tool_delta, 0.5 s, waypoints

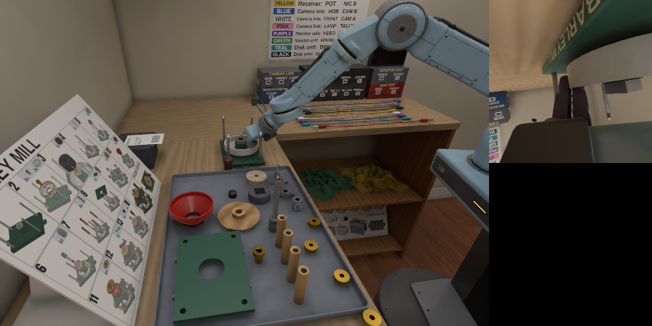R 31 410 874, -48 74 48, -71 0 -70, 3. Camera 451, 0 50 86, 100 0 0

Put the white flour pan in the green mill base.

R505500506500500500497
